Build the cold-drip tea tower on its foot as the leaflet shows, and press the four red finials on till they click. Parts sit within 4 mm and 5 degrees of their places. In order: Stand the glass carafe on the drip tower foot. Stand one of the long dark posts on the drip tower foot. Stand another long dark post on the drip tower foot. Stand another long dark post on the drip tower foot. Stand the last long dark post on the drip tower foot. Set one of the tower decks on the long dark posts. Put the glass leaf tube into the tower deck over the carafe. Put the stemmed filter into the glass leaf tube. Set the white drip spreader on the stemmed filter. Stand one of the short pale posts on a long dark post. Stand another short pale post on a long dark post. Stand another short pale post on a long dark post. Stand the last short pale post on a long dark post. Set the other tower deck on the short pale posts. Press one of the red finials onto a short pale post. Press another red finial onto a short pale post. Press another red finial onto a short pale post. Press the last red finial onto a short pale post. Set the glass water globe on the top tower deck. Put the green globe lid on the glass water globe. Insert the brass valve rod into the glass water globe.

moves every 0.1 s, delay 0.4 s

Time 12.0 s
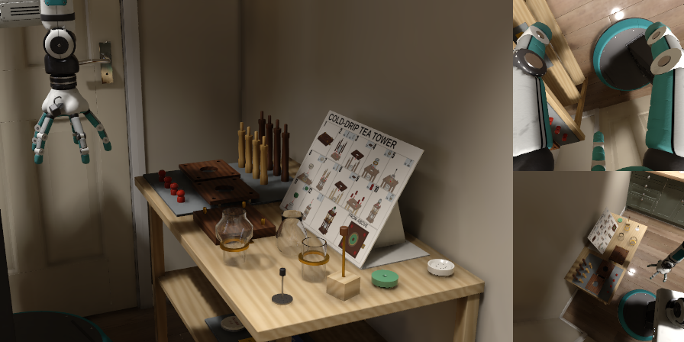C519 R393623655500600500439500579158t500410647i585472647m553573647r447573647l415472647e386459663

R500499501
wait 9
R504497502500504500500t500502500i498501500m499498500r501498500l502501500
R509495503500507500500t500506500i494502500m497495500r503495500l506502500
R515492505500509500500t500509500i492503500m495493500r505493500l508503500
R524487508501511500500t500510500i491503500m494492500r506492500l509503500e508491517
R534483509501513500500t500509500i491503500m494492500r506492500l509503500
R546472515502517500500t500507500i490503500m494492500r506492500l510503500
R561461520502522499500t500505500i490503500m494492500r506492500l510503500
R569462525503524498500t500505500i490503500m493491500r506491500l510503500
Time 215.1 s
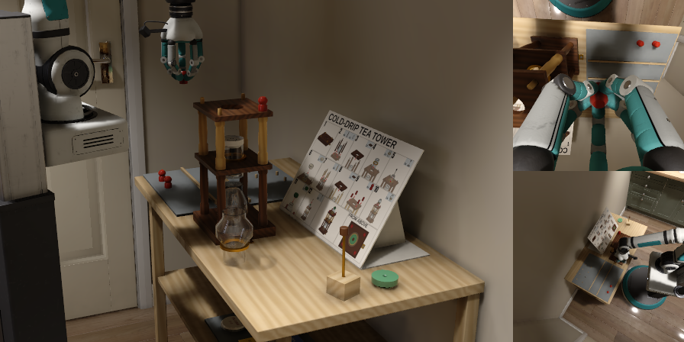C519 R458588706500600501550500587014t500486645i514495645m509512646r491512646l486496645e390486643

R525499449498509500500
R525500449499508499500
R524501451499507499500
R522503455499506500500
R517506466499504500500
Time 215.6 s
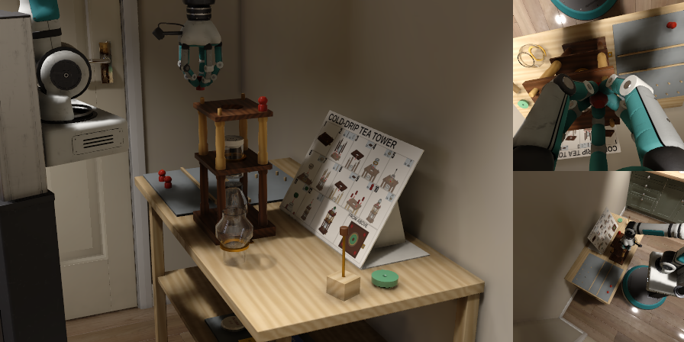C519 R471587679499600501567500574014t500486645i514495645m509512646r491512646l486496645e384486643

R512509477499503500500
R506507488
R502503495t500524483i468515472m478469468
R500500499499500499500
hold
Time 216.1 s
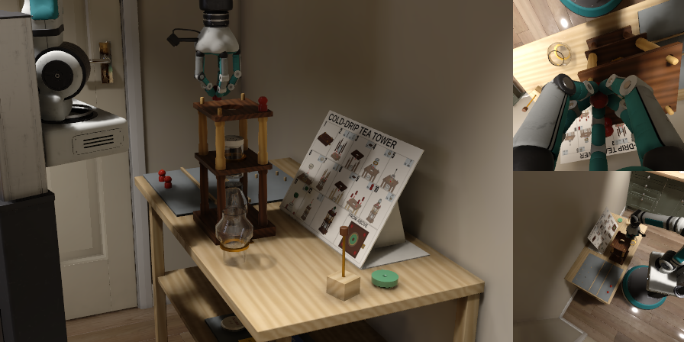C519 R481588657499600501575500566014t500486645i514495645m509512646r491512646l486496645e388486647

R500500499
R500502499
R500504499
R500505500
R500505500
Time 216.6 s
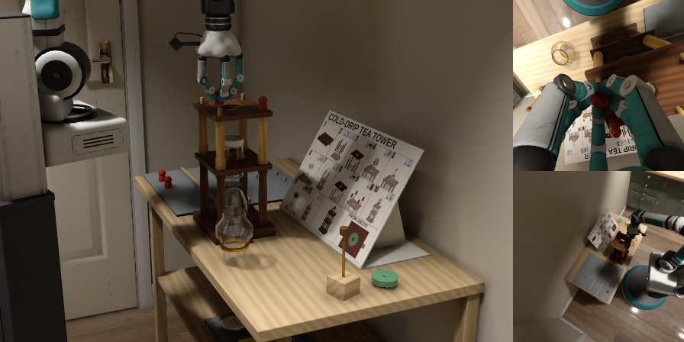C519 R482590655500600500576500565014t500486645i514495645m509512646r491512646l486496645e390486647

R500505499
R500505499
R500505499
R500505500
R500504500
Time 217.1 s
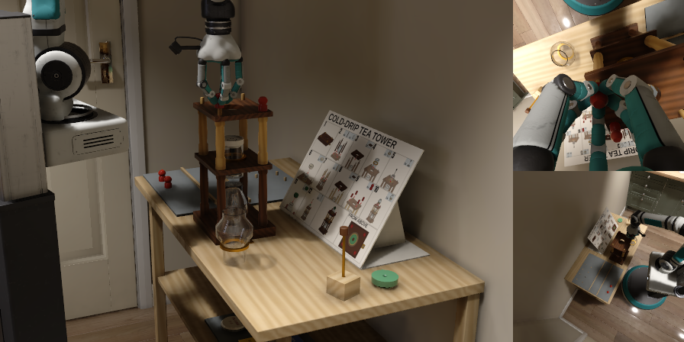C519 R482592655500600500576500565014t500486645i514495645m509512646r491512646l486496645e391486647

R500504500
R500504499
R500503499
Rt500523483i469515473l532509474
hold
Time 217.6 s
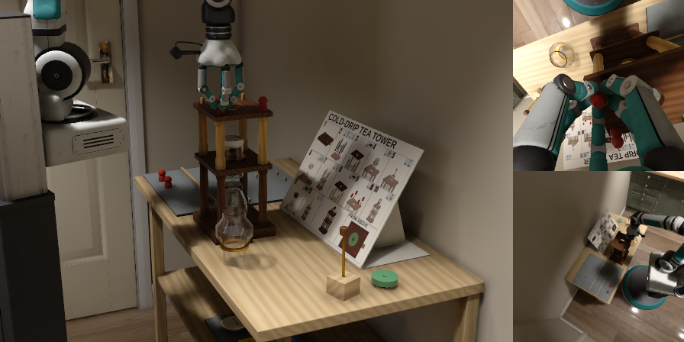C519 R483595655500600500576500565014t500486645i514495645m509512646r491512646l486496645e392486647

hold
R500502500m478469467r523471469
R500504500
R500506499
R500508499t500524483i468515472m478468466l533509473
hold
Rt500525481i465511469m478469468r522470468l535511469
R500503499
